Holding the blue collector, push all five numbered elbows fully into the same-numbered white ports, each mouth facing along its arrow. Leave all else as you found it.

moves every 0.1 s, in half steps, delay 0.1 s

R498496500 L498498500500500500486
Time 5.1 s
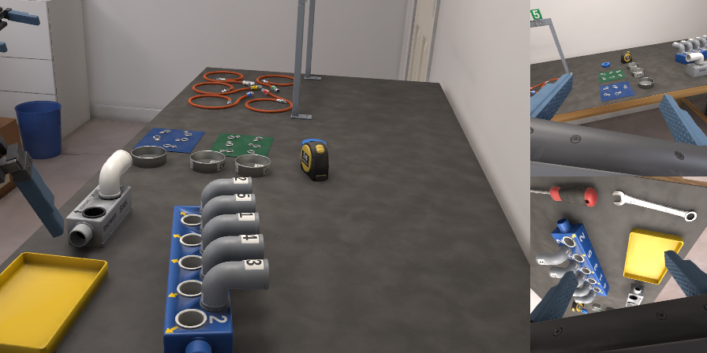C523 R441571374523590537406530485110e347544260 L369562589595507470470533411110e229643575

R500496502500502500500 L506498491500502502500
R505494509502508500500 L520500475501506504500
R512494514504514501500 L539502458503508509500
R517494519506518501500 L556504442504512511500
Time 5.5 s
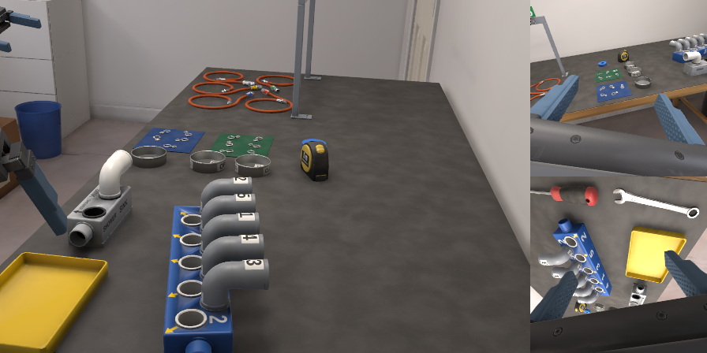C523 R442570375524590536405530489110e347544260 L372563586594510468466533412096e231642576

R523492522508522501500 L570506430506516515500
R526490527510524502500 L580506420507518517500
R525488531510526502500 L585508413507518517500
R527488531510528502500 L588510411507520519500
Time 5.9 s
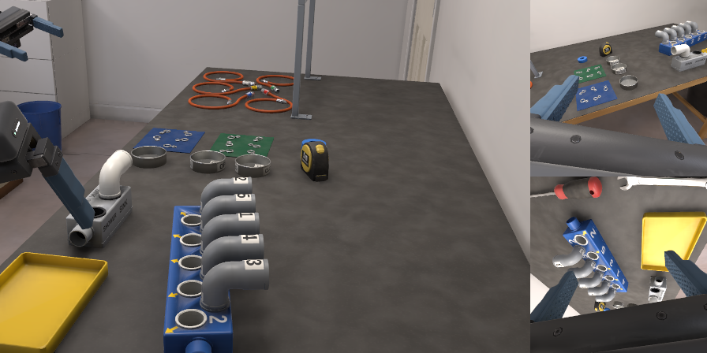C523 R448570380529588537404528507110e353542263 L388565570588522458453532418096e244636577

R527488531512528502500e543502519 L588510411507520519500
R528490529512528502500e543506519 L585508415507520519500
R528490529512528502500 L585510413507520519500
R525490531512526502500 L585512415507518517500
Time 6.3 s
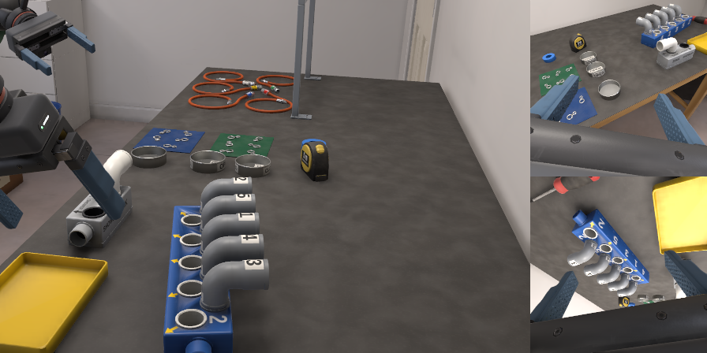C523 R455568387535586537408525529110e360542266 L408567551576536446437528428096e264626575

R527488531512526502500 L588514411505520517500
R527488531514526502500 L585514413505520517500
R527488531514526502500 L583516414507520517500
R527488531514526502500 L583518412507520519500
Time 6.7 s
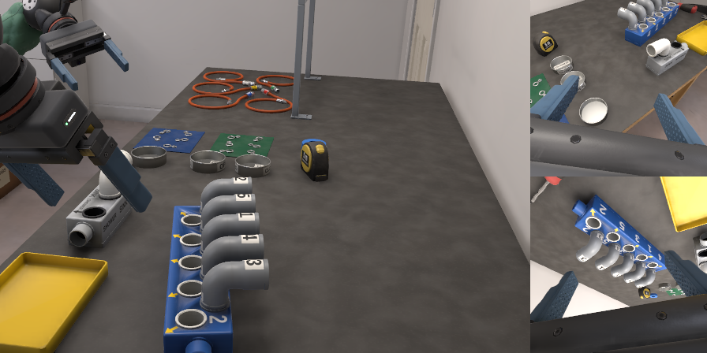C523 R461567393540583538415519549110e367542269 L427572533562548438423521440096e285616568

R526488529514526502500 L581520416507518519500
R525488531514526502500 L583522412507518517500
R527488531514526502500e546518526 L583526412505520517500
R527490531516526503500e546518528 L581530414505520517500
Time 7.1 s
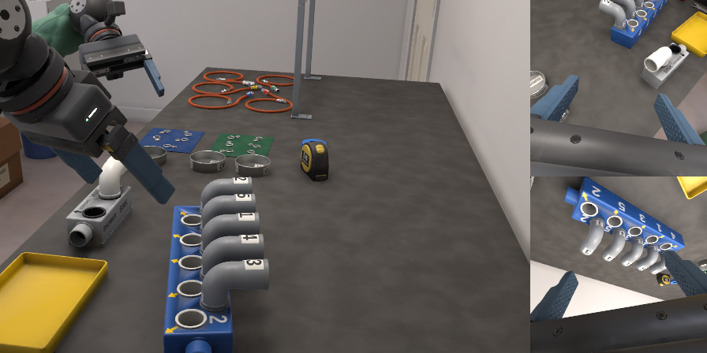C523 R468565400545581538425511566110e374543273 L446577515545558432413512453096e306604555

R526490529516524503500e542520525 L572532421505518517500
R522488526514520500500 L561530427506516515500
R517490519510516500500 L546526445504512511500
R512490516508514501500 L534520455505510507500
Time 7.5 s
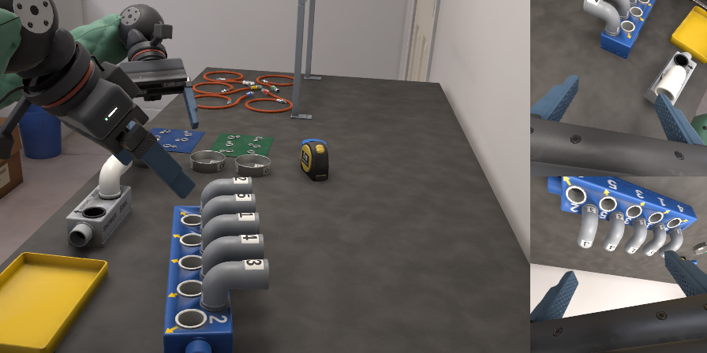C523 R474564405550577538437503578110e381546278 L461584498528565429406502466096e324590538

R505492509504508501500 L518512475503506505500
R499494506 L506502487
hold
hold
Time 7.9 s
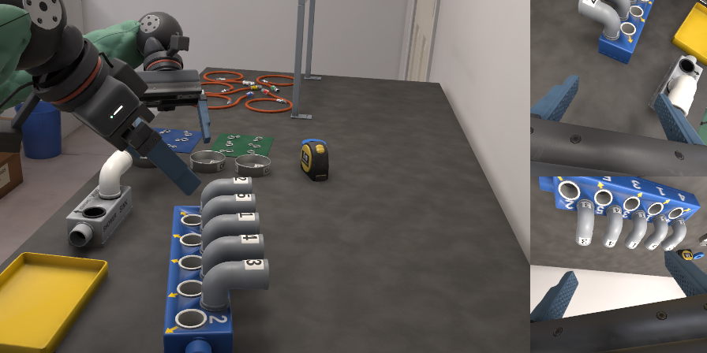C523 R475563407552577538441500581110e384547280 L465587493523567429405500469096e330584528

R498496500
hold
hold
R496494499 L494492499
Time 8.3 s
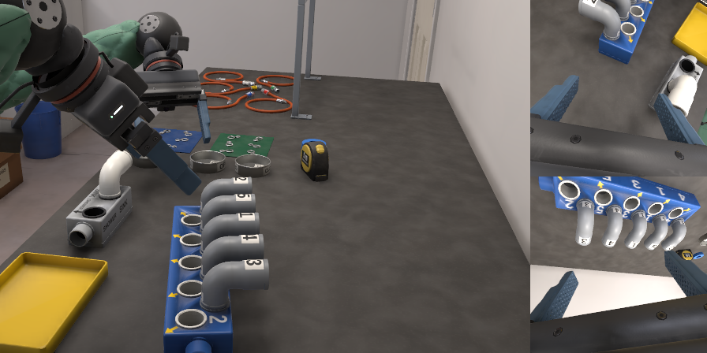C523 R475563407552577538441500581110e384547280 L465587493523567429405500469096e330585529

hold
hold
R496494499
hold
R498496500500500498483
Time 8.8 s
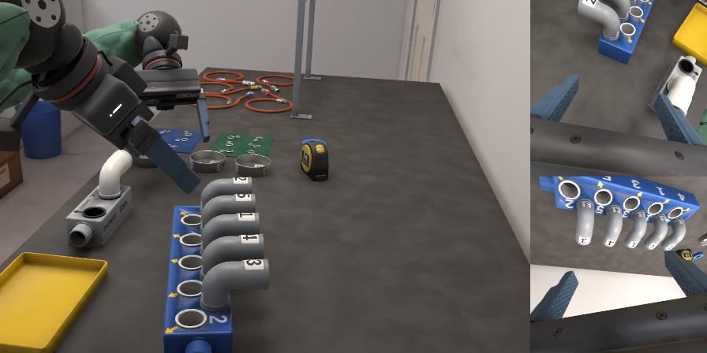C523 R475563407552577538441500581110e384547280 L465587493523567429405500469096e330585529

R499500506492490497500
R502506511481476493465
R509510520467462489500
R513514522458448487475
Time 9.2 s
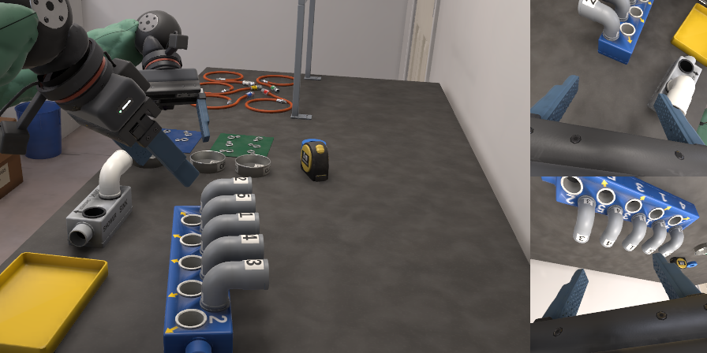C523 R476564409550578536432510573075e386548281 L465587493523567429405500469096e330585529

R516516529450436486500
R517518533444426485483 L496496501
R518518535444420485500
R518518535445418487500
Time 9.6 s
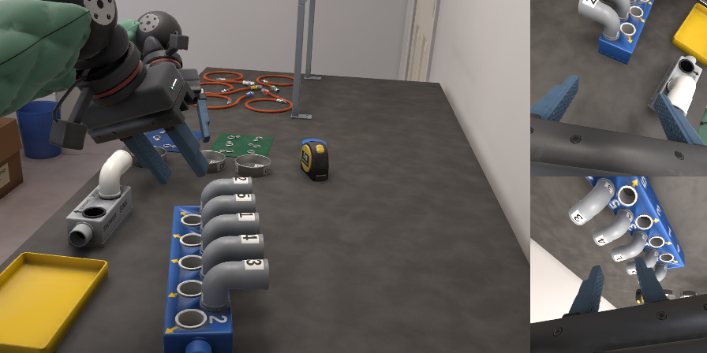C523 R480569415543586528410537523040e397552290 L465587494523567429405500469096e330585529

R518516535449418492500
R518518535450414494500 L496494497
R518520535452410494500
R517522533454410496500
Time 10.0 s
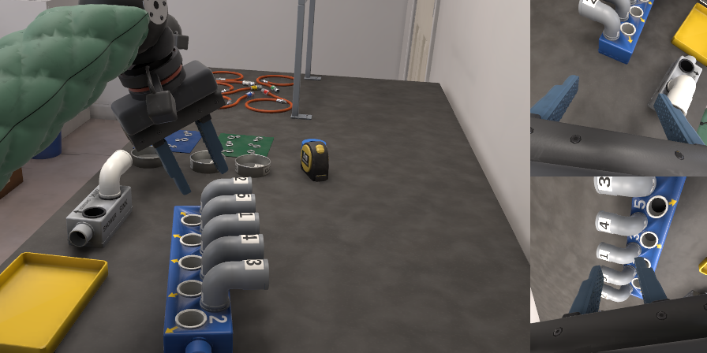C523 R485573423533592519420538453040e410561304 L465587493523567429405500469096e330585529

R517524533456408499500
R515524531461412502500e543532570
R512524524467418505500 L496496499
R507522519471426505500
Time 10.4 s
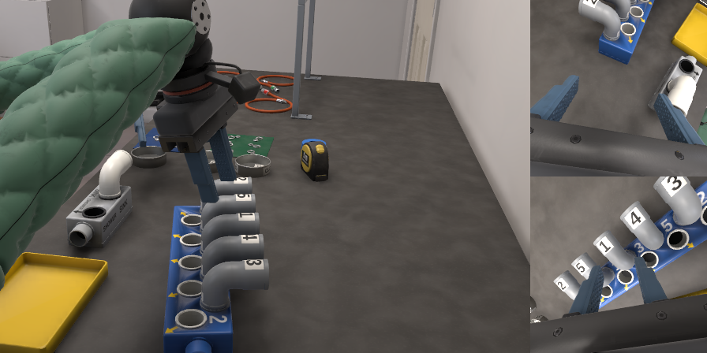C523 R489580429523597509470516406040e419568318 L465587493523567429405500469096e330585529

R504522513477442504500
R501518508483456503500
R497508504492476501500
R498500500498490500500
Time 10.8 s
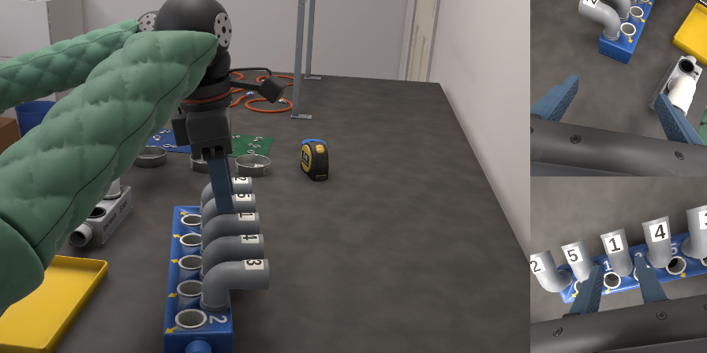C523 R490585432518598502509501400040e423571325 L465587494523567429405500469096e330585529

hold
R498494500
hold
hold
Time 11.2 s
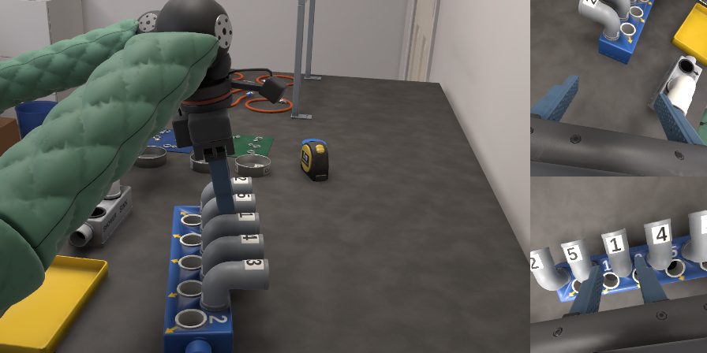C523 R490585432518598503511501401040e423571326 L465587494523567429405500469096e330585529

L496496499
R496494499
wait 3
R496508499
R496524499
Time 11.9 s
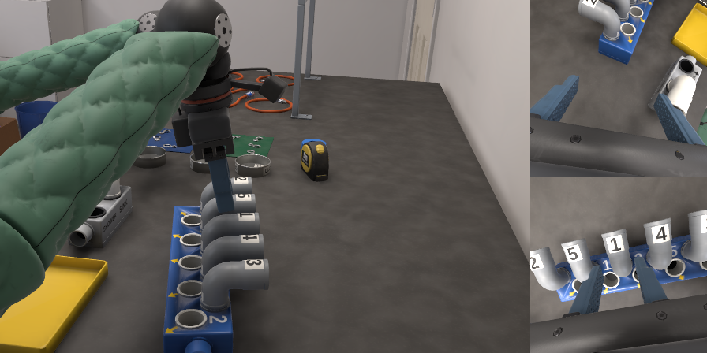C523 R490584432518598503511501401040e423571326 L465587494523567429405500469096e330585529

R498540500
R498548500498500502500
R496542499
R496530499
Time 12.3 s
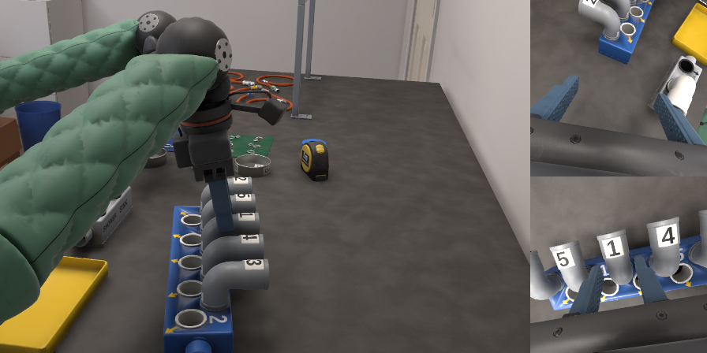C523 R490593432517598502510500401040e422572324 L465587494523567429405500469096e330585529

R496514499
hold
hold
R498496500500500500460
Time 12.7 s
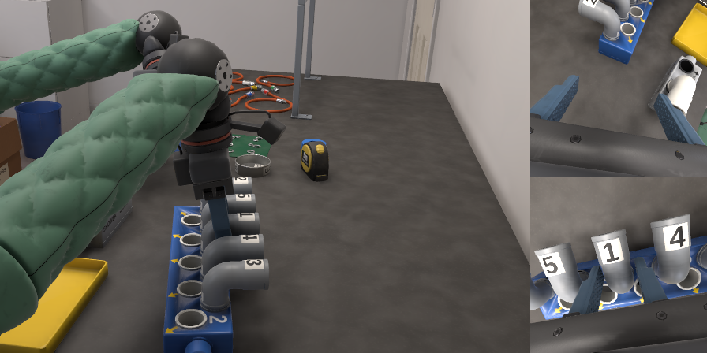C523 R490597432517599501511500401040e422573323 L465587494523567429405500469096e330585529

hold
hold
hold
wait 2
R500494514500496500500
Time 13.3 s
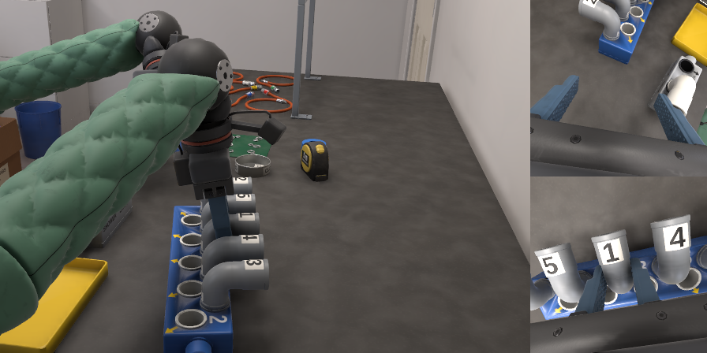C523 R490597432517599501511500401030e422573323 L465587494523567429405500469096e330585529

R501494529500490500500
R503494543500484500500
R503492553500480498500
R503492557500478498500
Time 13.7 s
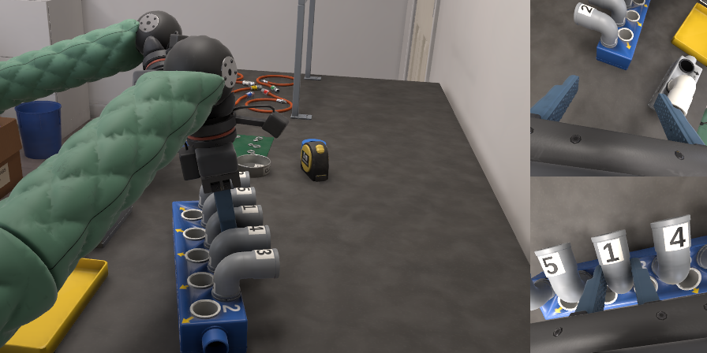C523 R491597439517599503519500402030e424574328 L465587494523567429405500469096e330585529

R503494555500480500500
R503496545500484500500
R500496535500488500500
R499494518
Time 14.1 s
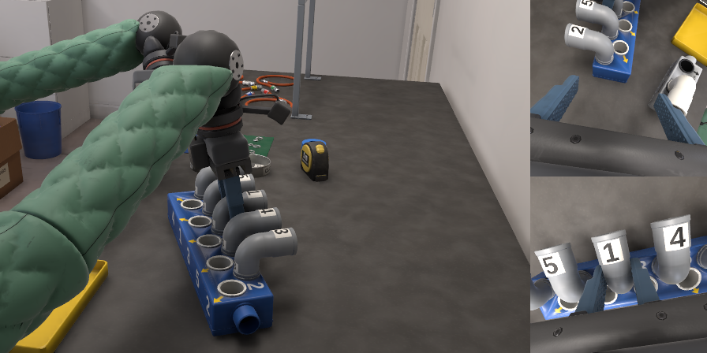C523 R492597449516599505532500405030e428578337 L465587494523567429405500469096e330585529

L496496497
R498496500
hold
Le510480487
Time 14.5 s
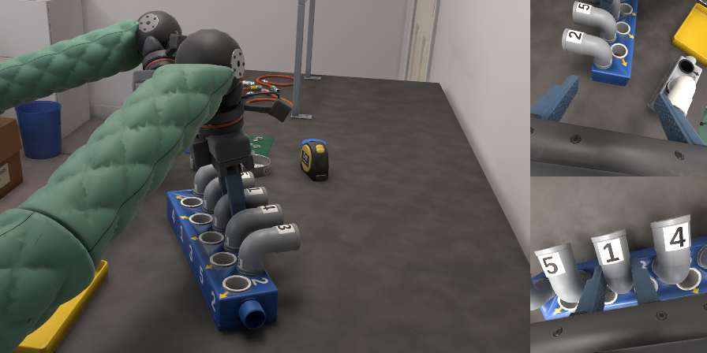C523 R492597451516599505534500406030e429578339 L465587493523567429405500469096e330585529

L496496501e507470497
Le503458507
L496494501e503454507
R496496501 Le504456503
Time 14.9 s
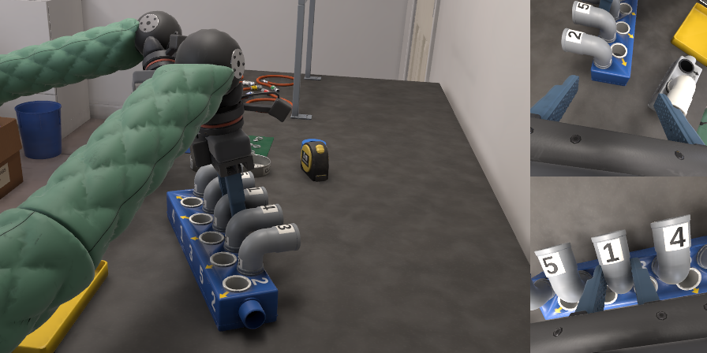C523 R492597451516599505534500406030e429578340 L465587493523567429405500469096e329581532

Le506454499
Le507454497
R498496500 Le507456493
L496494501500500500494e506460489
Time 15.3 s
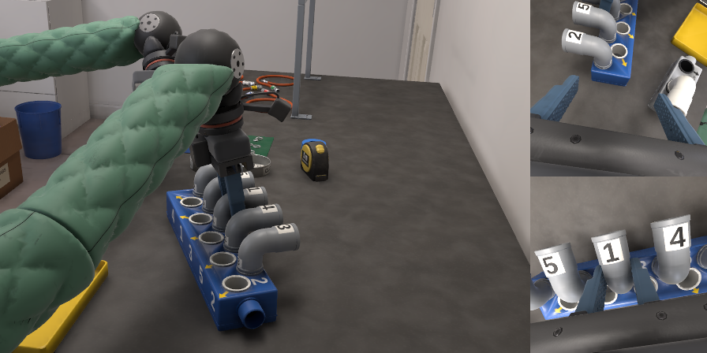C523 R492597451516599505534500406030e429578340 L465587493523567429405500469096e327572537

L499502496496500499500e509472483
L504512488492500497500e512498476
L509524479487498494500e519530471
L512534474481498493500e518556464
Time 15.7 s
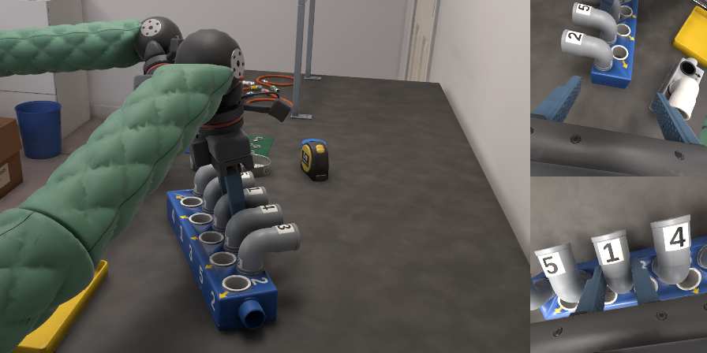C523 R492597451516599505534500406030e429578340 L466589492524564427405500469090e326566539

L516544464475498492500e521568457
L519550457471498491500
L520552453471496489500
L519550446471496489500
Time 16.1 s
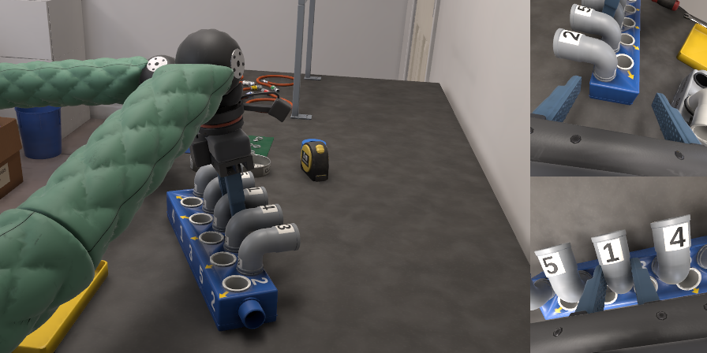C523 R492597451516599505534500406030e429579340 L470599484529548417406500467090e327579535

L517536444479498492500
L516520442487500496500
L513504445
L511500455
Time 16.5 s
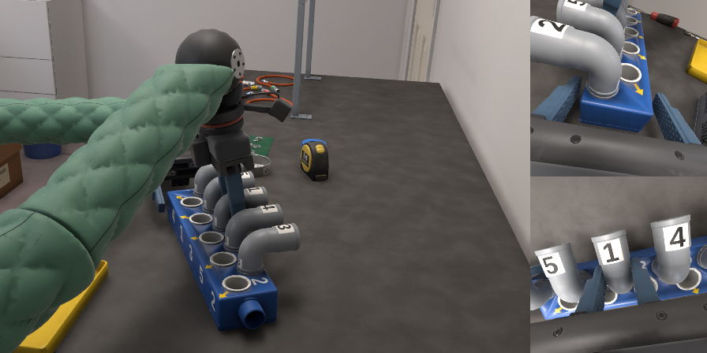C523 R492597451516599505534500406030e429578340 L475606472531535412406500466090e330591527

L507496473
L500496488
hold
L496496501500498500460
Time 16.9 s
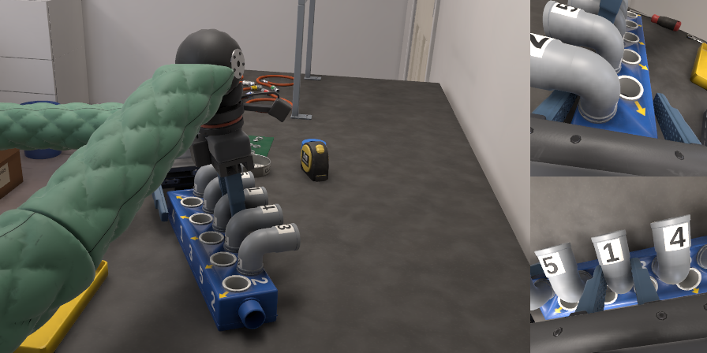C523 R492597451516599505534500406030e429579340 L477607467531535412406500466090e332591522

L496494501500498500460
L496494499500500498460
L496494497500500498460
L494494497500500500490
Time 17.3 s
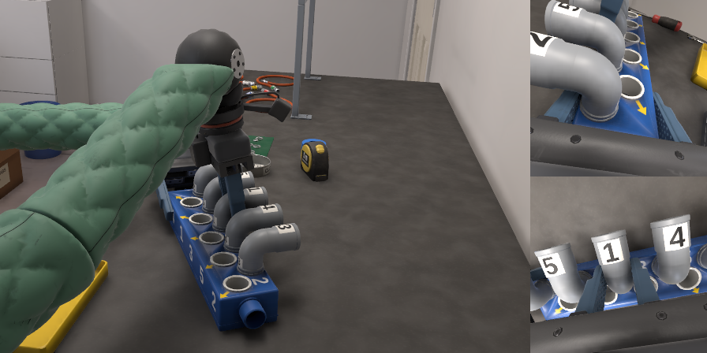C523 R492597451516599505534500406030e429579340 L477607468532535412406500466075e332591522

L494498499500500500490
L496502499500500498490e517490472
L496504499
hold
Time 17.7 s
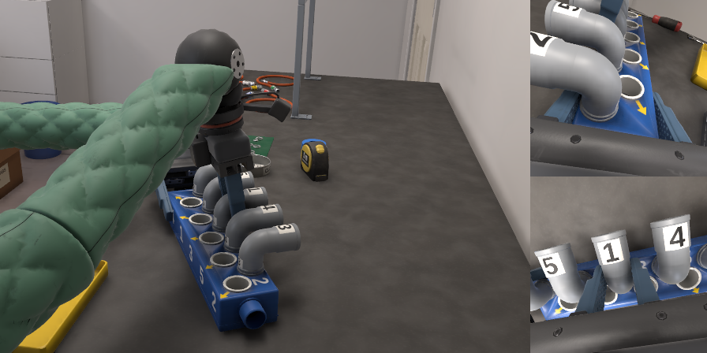C523 R492597451516599505534500406030e429578340 L477607467532534412406500466075e332591523

L496504499502500500500
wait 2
R495492503500476500500 L496508499
R494486509500442502500 L496514499
R495482505499466504500 L496518499504502501500
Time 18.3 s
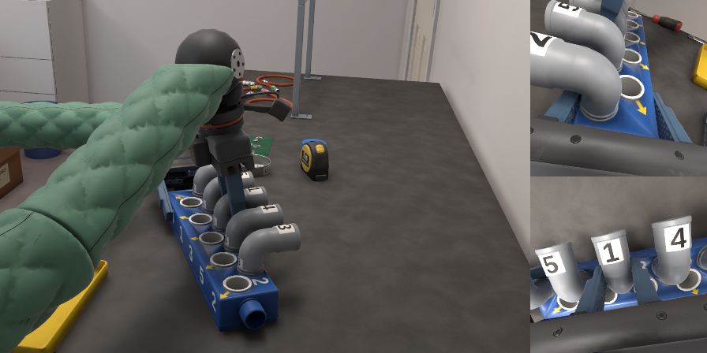C523 R492597451516599506540499408030e429578340 L477607467532535412406500465075e332591523

R500482498502528502500
R502482490502578500500
R502482488502592500500
R499484494500548500500
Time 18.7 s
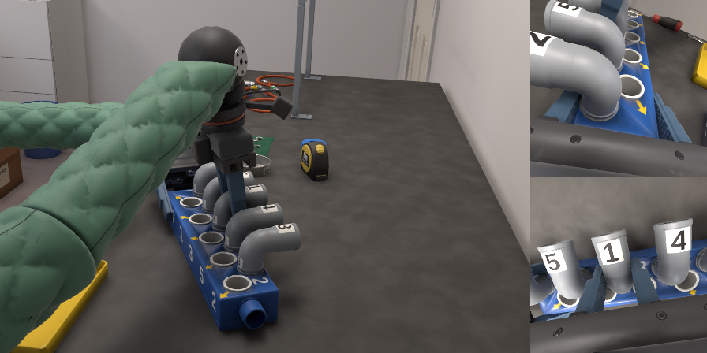C523 R492597451515599504531500405030e429579341 L477607468532535412406500466075e332591522

R497484504500478500500
R496484512502426500500
R494484513502408500500
R495484507500452498500
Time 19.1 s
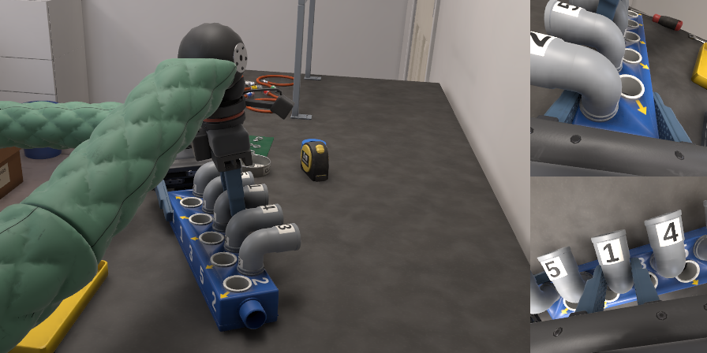C523 R492596451514599505535500406030e429578341 L477607468532535412406500466075e332590522

R500488498500528498500e504498511
R502488490502578500500
R502486488502592500500
R500480490500570498500 L496514499
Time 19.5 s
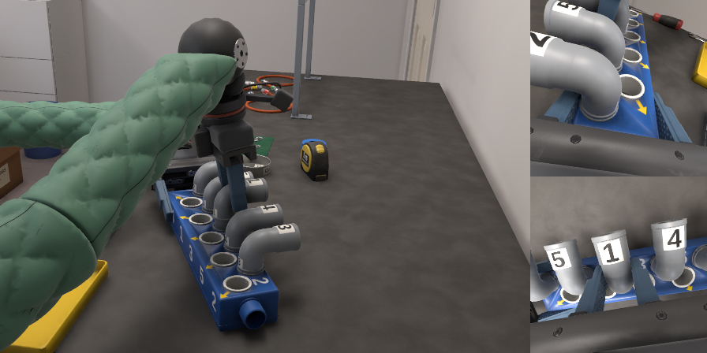C523 R492594451515599504530500405030e430577341 L477607468532535412406500466075e332590522

R499468496501534496500 L496510499
R498470500 L496510499502500500500
R496482499
hold
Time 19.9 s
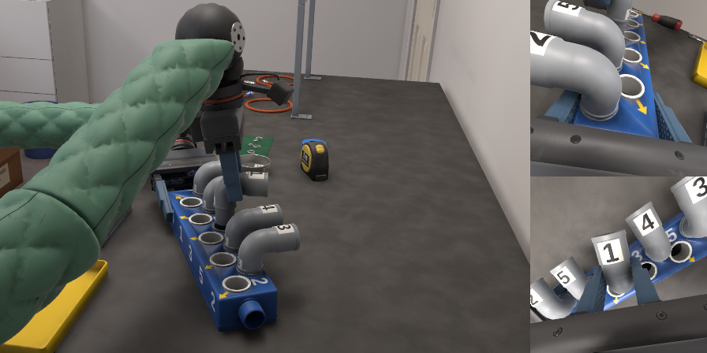C523 R493589450517599500499500400030e430577343 L477607468532535412406500466075e332590522

hold
R498492500500502500500 L496508499
R498466498500518500500 L496506499500500500500
R497438495500538500500e510482526 L496502499
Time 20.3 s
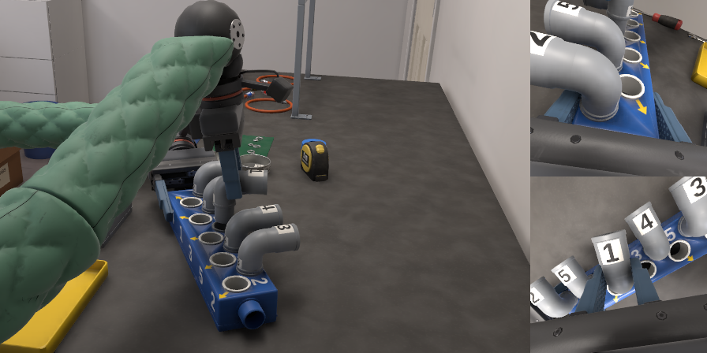C523 R492589449517599500498500400030e430577343 L477607468532535412406500466075e332590522

R495432493500556500500e512470528
R493438491498570500500e510474528
R489458490498582500500e508470524
R485478493500590498500e506452511
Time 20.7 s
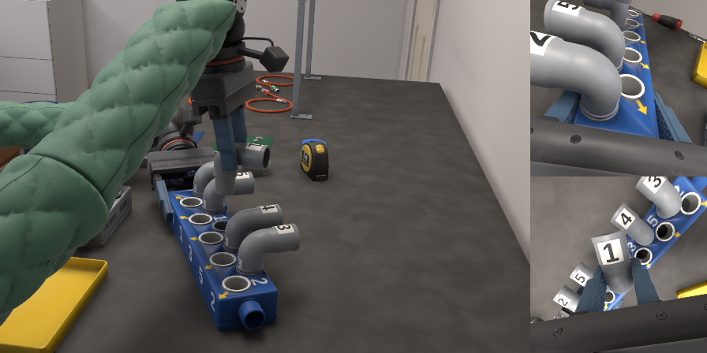C523 R492577448515599493461500408030e432571347 L477607468532535412406500466075e332590522

R481488493500596498500e502442502 Le513500472
R479492494502600500500e499444504
R474496500502606500500e501448508
R469496503500606500500e502462512
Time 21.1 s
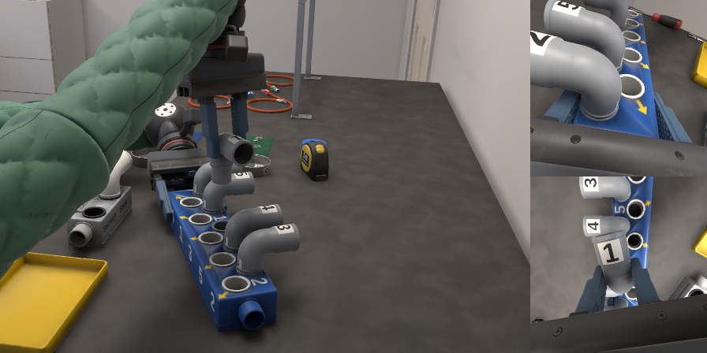C523 R489574447508598485411500455030e432559347 L477607467532535412406500466075e332590522

R466496507500606500500e501474508
R468498509500606498500e502488511
R469498513500608498500e502496511
R471496516502604500500
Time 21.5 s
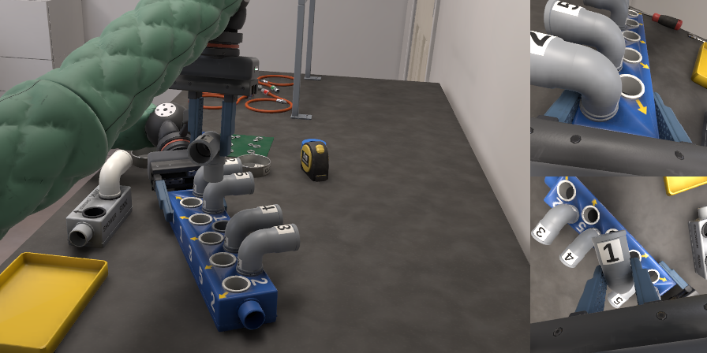C523 R483574448495598483405501531030e432552347 L477607467532535412406500466075e332590522

R471496517502606500500
R475496518500606500500
R479498519500606500500
R485500518502596500500e500504498
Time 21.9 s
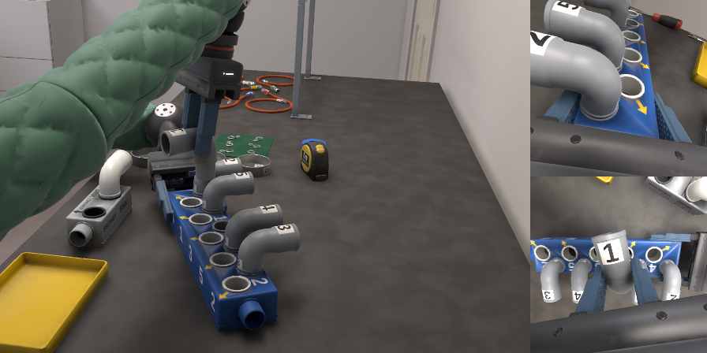C523 R477574451486599491454501589030e432553347 L477607467532535412406500466075e332590523

R490508514502586500500e499506494
R492530511500568500500e499512494
R495554507500550500500e498518489
R499556504500526500500
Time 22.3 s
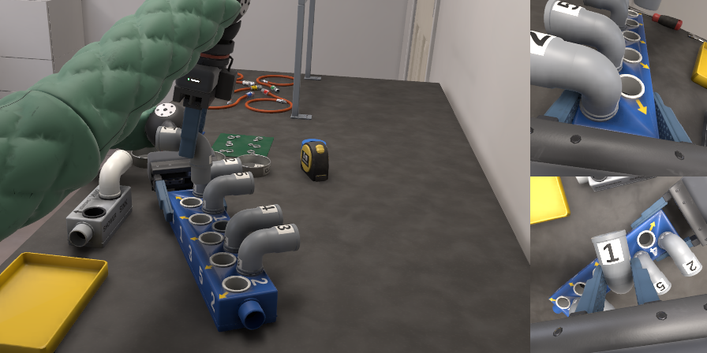C523 R475578455483599502515501599030e431554343 L477607467532535412406500466075e332590522

R500546500500510500500
R496526501
hold
hold
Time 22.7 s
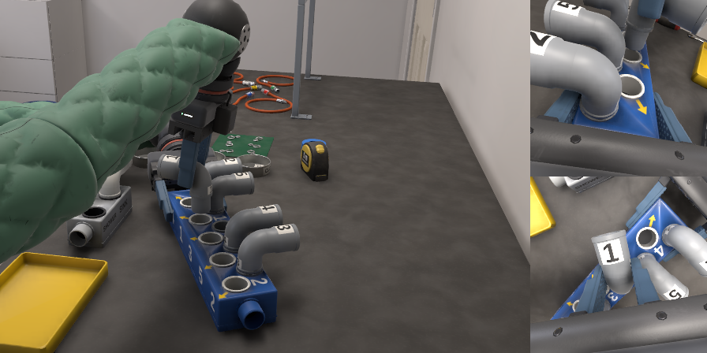C523 R476588455484599504527501596030e430557341 L477607467532535412406500466075e332590522

R498494500
R498496500
R498502498
R496508497
R496510497502500500500
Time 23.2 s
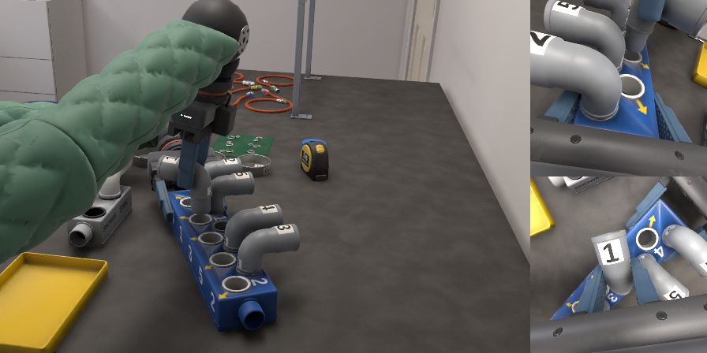C523 R476588455484599504527501596030e430557341 L477607467532535412406500466075e332590522

R498510500
R498510500
R498512500
R498516500500500502500
